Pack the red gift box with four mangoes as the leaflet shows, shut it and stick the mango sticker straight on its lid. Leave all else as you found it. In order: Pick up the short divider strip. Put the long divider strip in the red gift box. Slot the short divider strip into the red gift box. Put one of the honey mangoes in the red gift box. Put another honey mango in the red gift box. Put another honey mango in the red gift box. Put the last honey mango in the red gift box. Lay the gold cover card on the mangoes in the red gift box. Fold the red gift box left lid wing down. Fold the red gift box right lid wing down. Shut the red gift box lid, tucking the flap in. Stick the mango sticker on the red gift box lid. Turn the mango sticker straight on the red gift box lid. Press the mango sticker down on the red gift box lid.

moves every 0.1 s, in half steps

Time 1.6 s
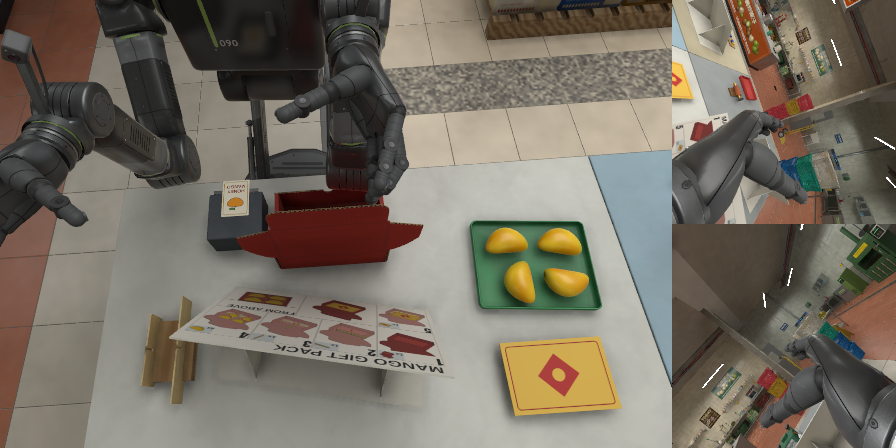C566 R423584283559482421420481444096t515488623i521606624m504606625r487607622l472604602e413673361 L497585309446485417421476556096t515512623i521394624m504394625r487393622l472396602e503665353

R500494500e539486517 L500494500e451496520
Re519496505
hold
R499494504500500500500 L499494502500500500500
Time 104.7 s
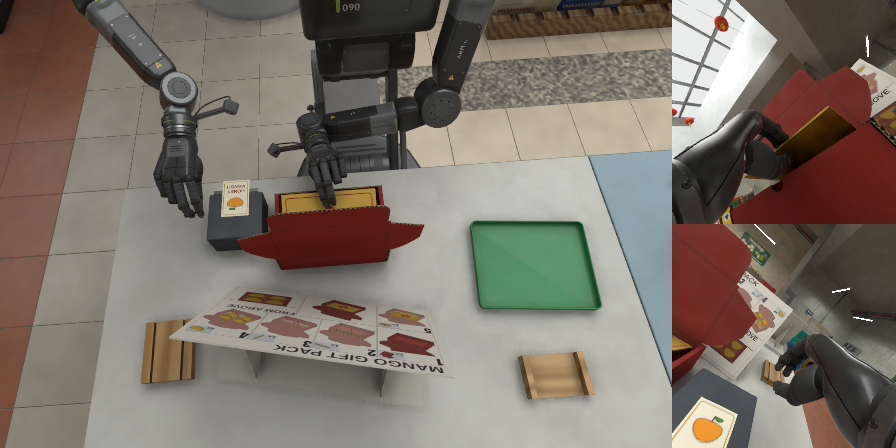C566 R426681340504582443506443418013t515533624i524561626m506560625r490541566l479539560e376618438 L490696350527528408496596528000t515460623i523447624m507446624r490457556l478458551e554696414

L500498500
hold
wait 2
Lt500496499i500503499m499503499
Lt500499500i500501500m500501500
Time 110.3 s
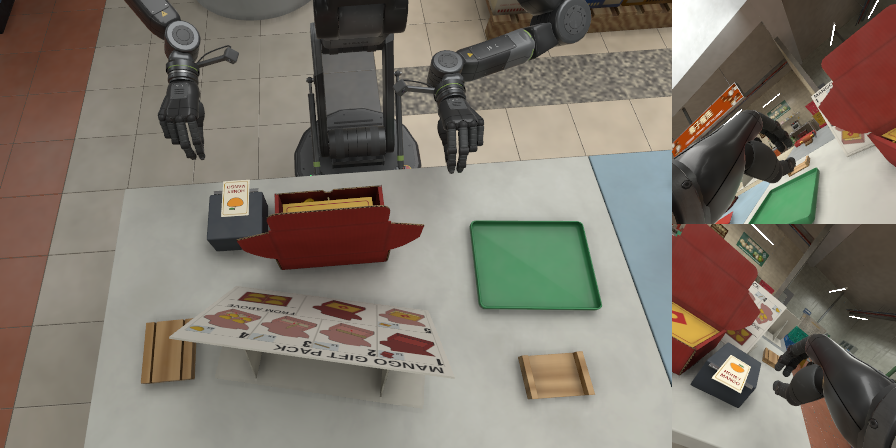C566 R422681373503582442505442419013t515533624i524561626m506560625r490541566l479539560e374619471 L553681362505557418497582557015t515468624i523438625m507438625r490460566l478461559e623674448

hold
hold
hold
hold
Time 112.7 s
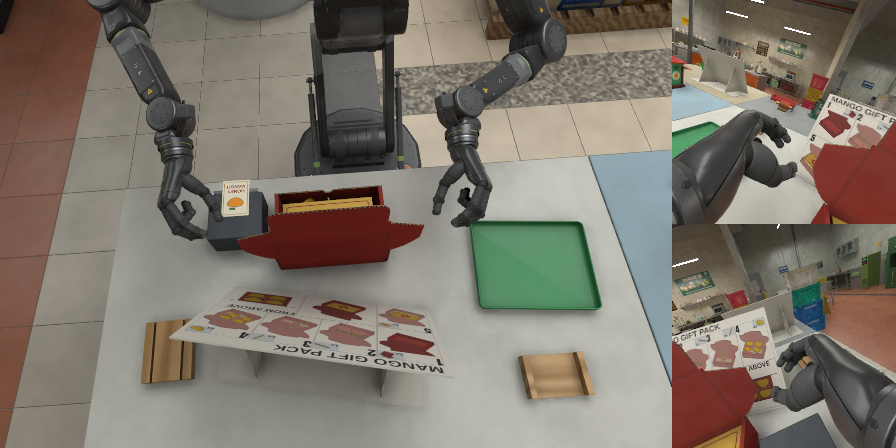C566 R434677327566548442444480419030t515524624i524569626m506569625r490541566l479539560e383649444 L548680332446543428431526567030t515476624i523430625m507431625r490460566l478461559e610680439

R514508456502512456500 L496496471506496547500e473514492
R519508466501510464500 L492496476505496538500
R521506478500508472500 L489496483503496527500
R519500488500506483500 L488496491501498515500
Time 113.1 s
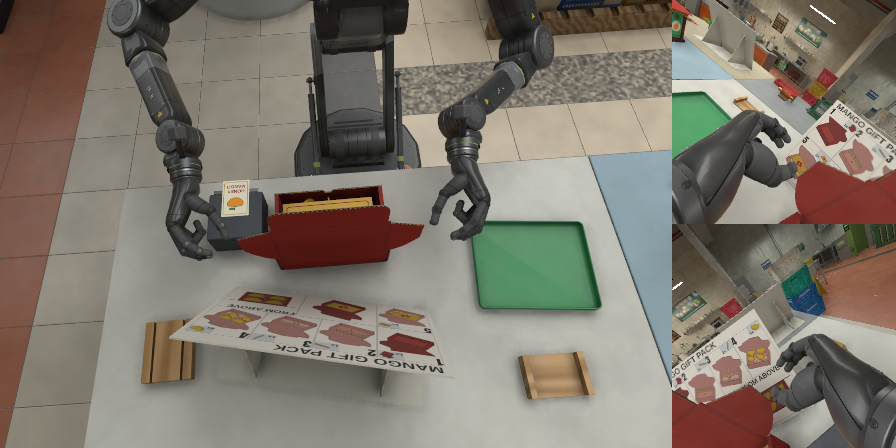C566 R438679319573530438436498423030t515524624i524569626m506569625r490541566l479539560e390659440 L545679327438529427425503566030t515476624i523430625m507431625r490460566l478461559e605683438

R516498497 L491498497501500509500
L494498500
R506498502500500500500
hold
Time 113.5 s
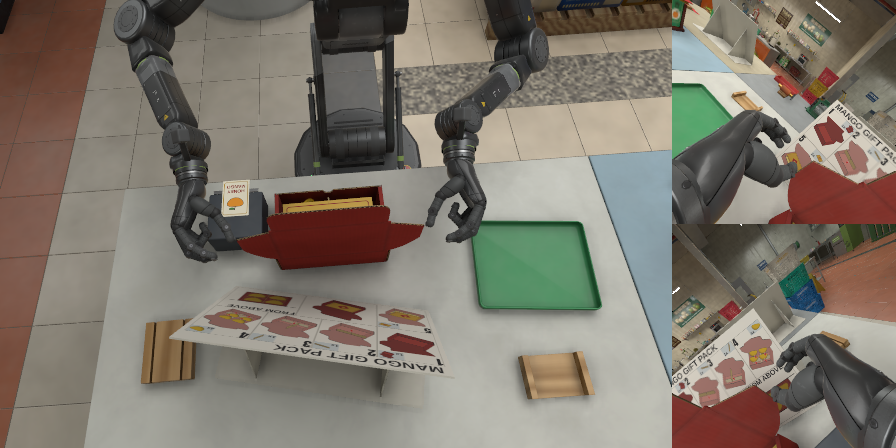C566 R440679318573527437435500424030t515524624i524569626m506569625r490541566l479539560e391661439 L544679326437527428425500566030t515476624i523430625m507431625r490460566l478461559e603684437

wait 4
R501496503 L502496505
hold
hold
L501496503
hold
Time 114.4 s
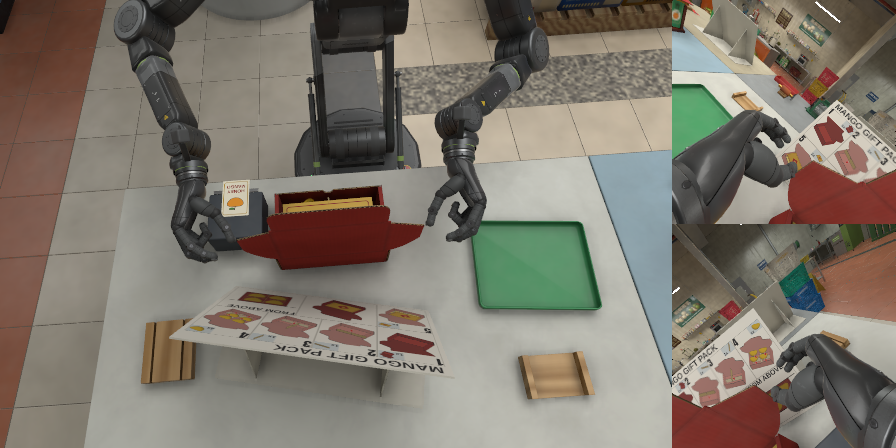C566 R440679318573527437435500424030t515524624i524569626m506569625r490541566l479539560e391661439 L544679326437527428425500566030t515476624i523430625m507431625r490460566l478461559e603684437

hold
R506496502 L497498501
R511496504 L493498502
R519496505 L485498501
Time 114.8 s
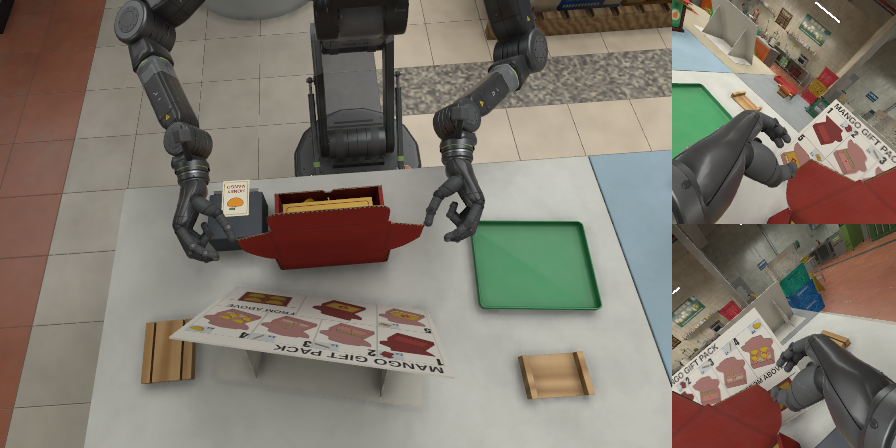C566 R441679319573527437435500424030t515524624i524569626m506569625r490541566l479539560e391661439 L543679326437527428425500566030t515476624i523430625m507431625r490460566l478461559e602684437

R526496505 L477498500498498499500
R532496506500502500500e509508493 L470498500
R534498506 L468498499
R534496506 L470498500e481500489
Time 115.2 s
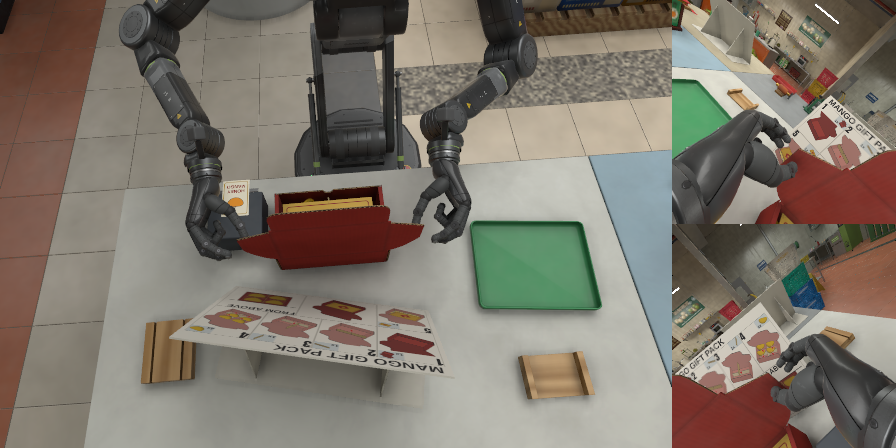C566 R447679319572527437434500425030t515524624i524569626m506569625r490541566l479539560e393663438 L537679325437527427424501565030t515476624i523430625m507431625r490460566l478461559e597685435

R528498504 L476498502
R522496504 L484496503
R514498503 L490496503
R507496503
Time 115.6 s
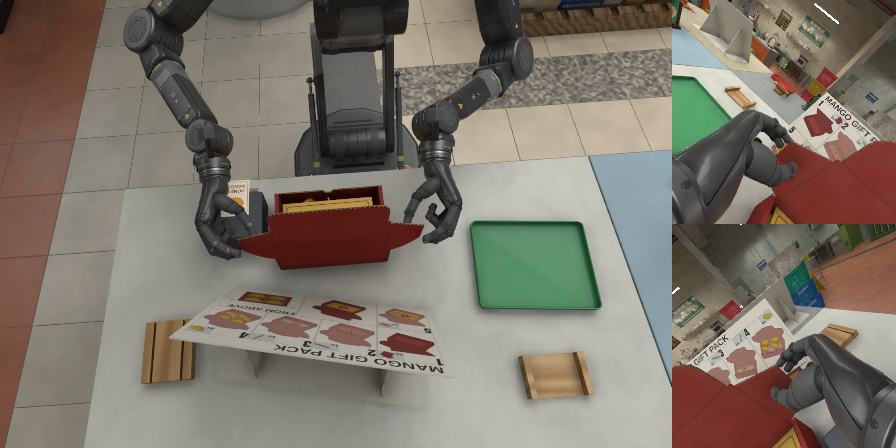C566 R451679320572527437434500425030t515524624i524569626m506569625r490541566l479539560e395665437 L533679325437527427424501565030t515476624i523430625m507431625r490460566l478461559e594686434

L499498502
hold
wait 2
Rt500506500i500493500m500495500 Lt500495500i500505500m500504500
hold
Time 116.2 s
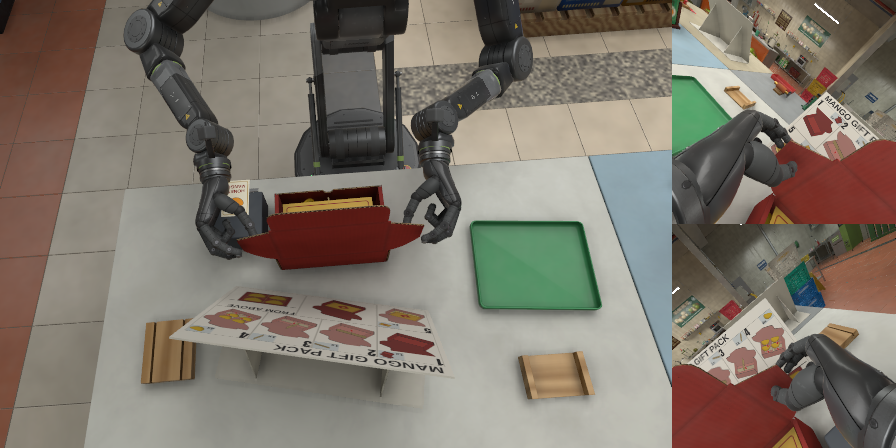C566 R451679320572527437434500425025t515527624i524566626m506567625r490541566l479539560e395665437 L532679325437527427424501565025t515473624i523433625m507433625r490460566l478461559e594686434

Rt500506500i500493499m500495500 Li500505500m500505500
Rt500505500i500493499m500495500 Lt500496500i500505500m500505500
Rt500504500i500494500m500495500 Lt500496500i500505500m500505500
Rt500504500m500495500 Li500505500m500505500
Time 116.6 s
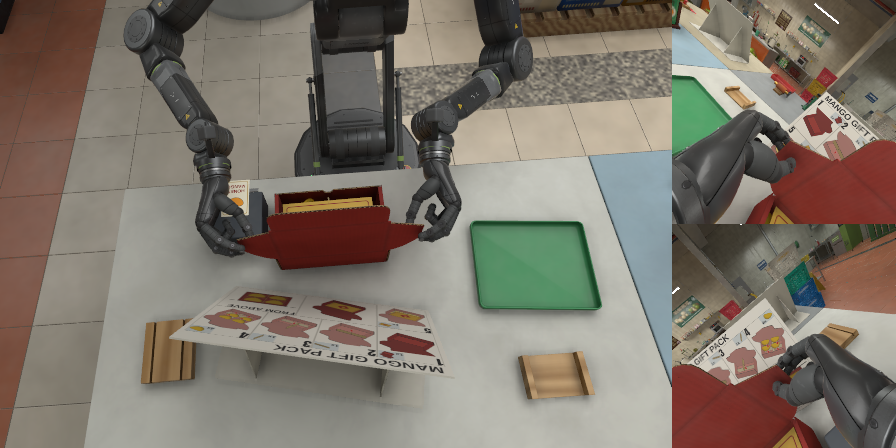C566 R451679320572527437434500425011t515533624i524558626m506560625r490541566l479539560e395665437 L532679325437527427424501565014t515469624i523439625m507439625r490460566l478461559e594686434

Rt500505500i500495500m500495500 Lt500496500i500505500m500505500
Rt500505500i500494500m500495500 Lt500496500i500505500m500505500
Rt500501500m500499500 Lt499500500i500506500m500505500
Rt501506498i498497498m500498498l500500499 Lt500501500i500506500m499500500
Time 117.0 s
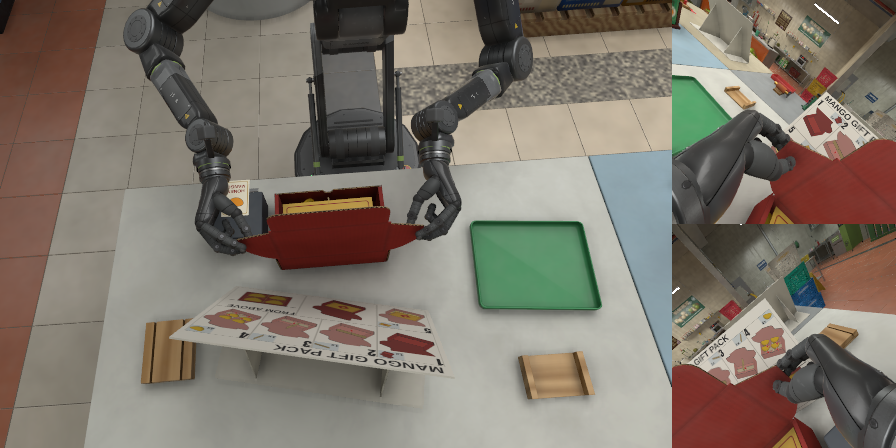C566 R451679320572527437434500425007t515534625i525555627m506557626r490541566l479539560e395665437 L532679325437527427424501565008t515467625i524444626m507443626r490460566l478461559e594686434

Rt502512496i498495497m500496497r500500497l501500498 Lt500497499i500501499m500501499
Rt502516494i498494497m500494497l501500497 Lt501490497i499502498m500503498r500500499
Rr500500497 Lt501485496i499504498m500506498r500500497l501500497
Ri498494498m499494498r500500497l501500497 Lt501484495i499506498m499507497
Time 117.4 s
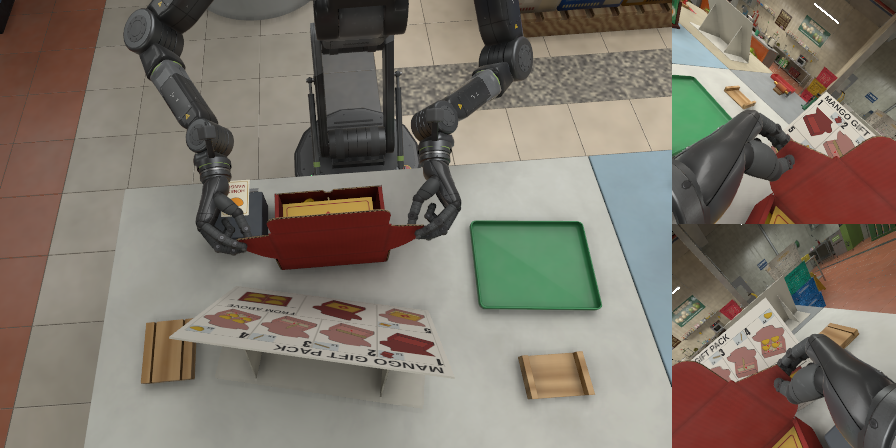C566 R451679320573527437434500425003t515538624i524554625m507556625r490541562l479539557e395665437 L532679325437527427424501565004t515464624i523446625m507444625r490460564l479461558e594686434

R501496503i498493498 L503498503t501487496m499507497r500500497
R502498507t502512496r500500497l501501498 L502498507500498500500i499506498r500500497l501500498
R503498516500504500500r500500497l500500498 L499498515500496500500t502487496l500500498
R506498524500506500500 L495498524500494500500r500500497l500500498
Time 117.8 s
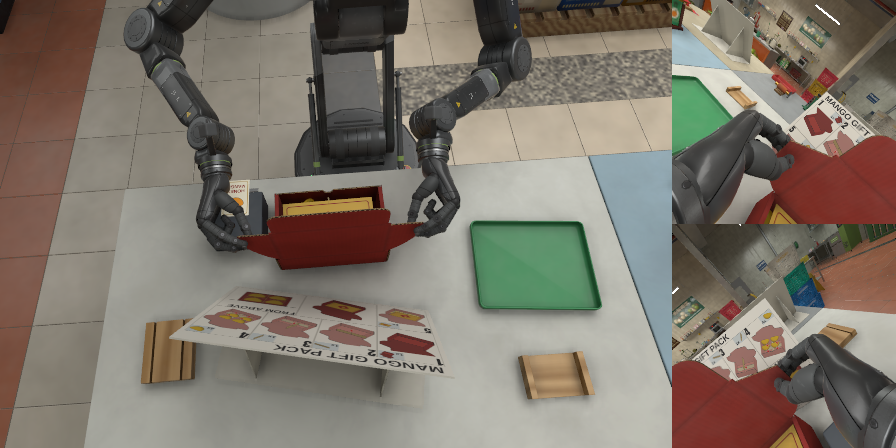C566 R451679322572528436433500426001t515538623i523553625m506556625r490540559l479539554e394665438 L532679327438527426423501564002t515463624i524447625m506445625r490460561l479460555e593686434

R512498530500510500500r500501497l500500498 L491498531500492500500r500500497l500500498
R516498536500512500500 L486498533500490500500
R523496536498514499500 L477498534500486500500t502489496m499508496r500499497l500499498
R530496535498518499500t502510497m500493497r499501499l500501499e516528508 L470496534499482502500e453520506
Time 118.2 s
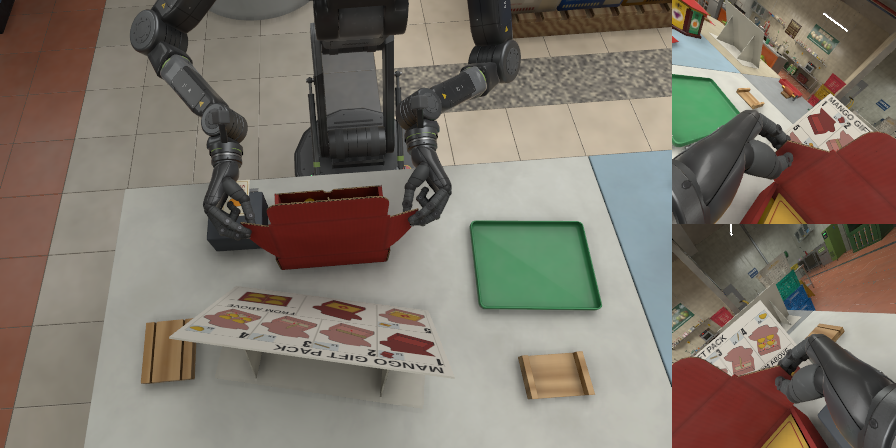C566 R453679328565528429426500433000t514541623i523553625m506556625r491541557l479539552e395669442 L529679333446528421418501557000t515460623i524447625m506444625r490459558l479460552e589690437

R536496535500522500500 L465496532499476502500e439518503
R539498532500526500500 L464498529500472500500
R540500530500528500500 L462502527500470500500t502492497i498506497m500507497r499499499l500499499
R538504531502528501500t501508497i499493497r500501499l500501500 L462506527500470500500
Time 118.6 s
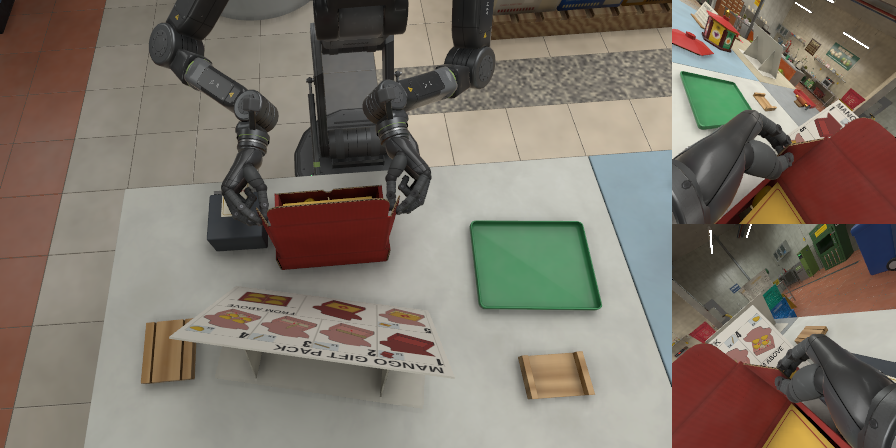C566 R459679334550528418415500448000t515540623i523554626m506554624r490542556l479540551e402677442 L523679338463528411408501539000t515461623i523447625m506447624r490458557l478459551e575694438

R534506528504524501500 L467508526502474501500
R530508524506518502500 L472508524502480501500
R523506519503512503500 L480508518502486501500i499506498m500504498r500499499e467498498
R518504515502506501500t500510496m500497498 L486506514e486494493
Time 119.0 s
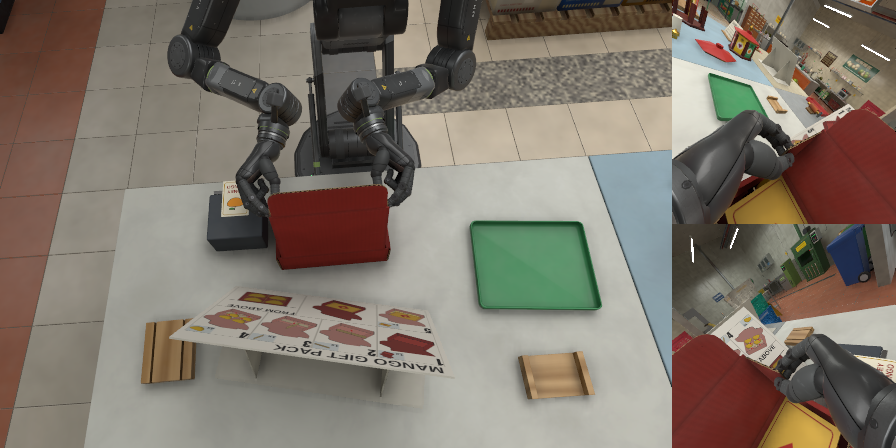C566 R462681338539531413409500459000t515539624i524553625m506553624r490543556l478541551e410684440 L519681342475529408403500526000t516461623i523446625m506447624r490458556l478458551e564694438

R514502509502504501500 L490504509501496498500e496494492
hold
R507500503
Rm499499499 Lt499490497
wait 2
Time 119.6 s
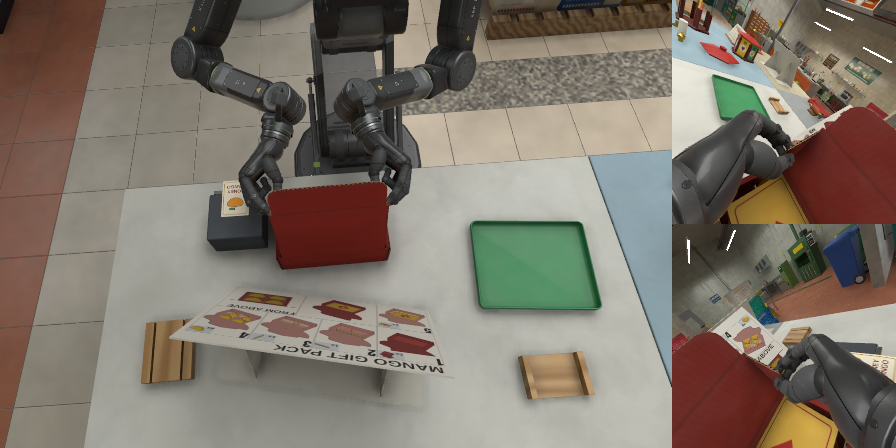C566 R463682339537532413408500461000t515539623i524554625m506553623r490543556l478541551e412685440 L518682343477529407403501525000t516461624i524446625m506447624r490457556l478458551e564694437

R507502505502496501500 L498502506
R506504507 L497506507502502501500
R504510512504496501500 L498510512
R504514517506494502500 L497514518502504501500
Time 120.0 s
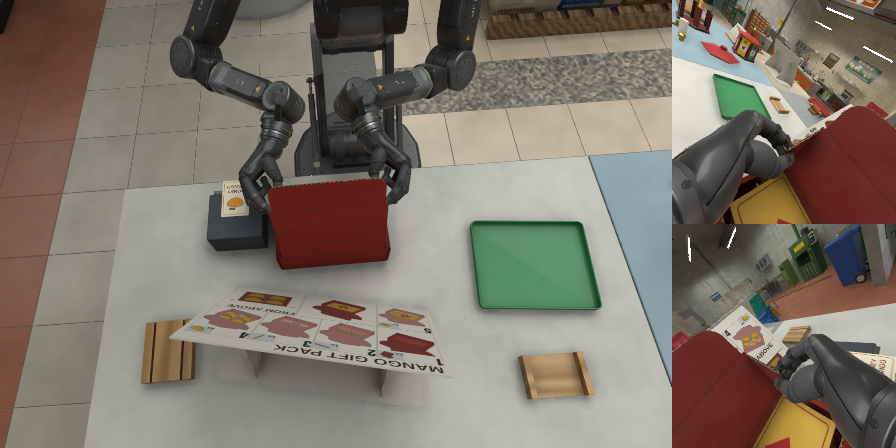C566 R463683340538533413408500460000t515539623i524554625m505554623r490543556l478541551e411685441 L518682344476529407403501525000t516461624i524446625m506447624r490457556l478458551e564694438

R504518518507492505500 L499520521503506499500
R503522520507488505500 L501524522504508500500
R503524520507484505500e467482515 L501526522504512500500
R502526518507482503500m501499500 L501526520504516500500
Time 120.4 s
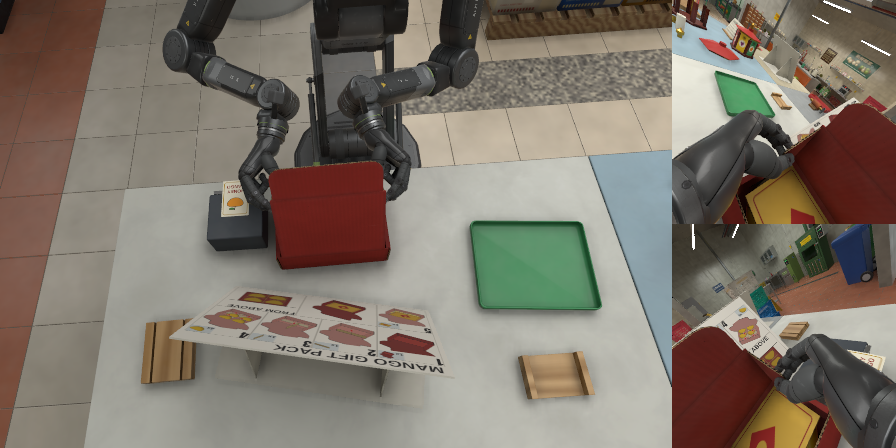C566 R462687344543537418411499454000t515539623i524554625m505553623r490543556l478541551e406683445 L518687348472531409404500530000t516461624i524446625m506447624r490457556l478458551e567697442

R501524513507480503500 L501526515503518499500
R503522510507478505500 L501524513503518499500
R502516507505482504500 L501518509504516500500
R502512505504488501500 L498514506504514500500
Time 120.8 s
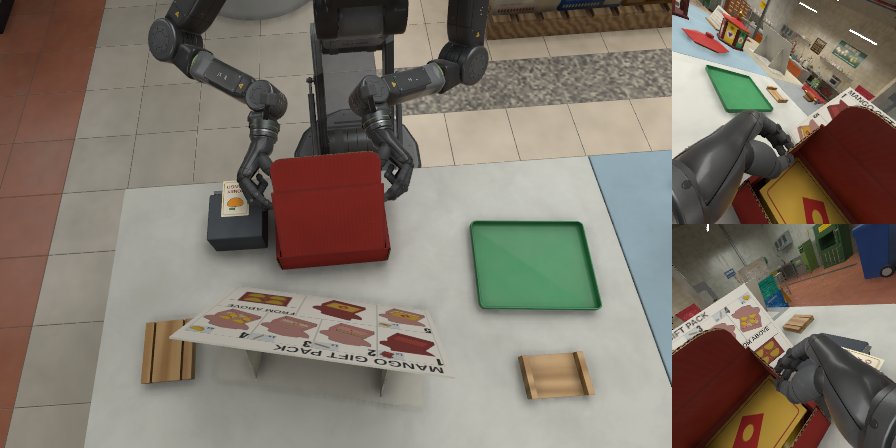C566 R462691347552541425418499443002t515538624i524555626m507554624r490543556l478541551e400678448 L518691351463532413408501540001t515462624i524446625m506446624r490457556l478458551e574698446

R504508501504492501500 L499510504e517498500
hold
hold
Rt500512496m499500500 Lt500492497i498506497m500504498
Lt500497499i499502499m500501499
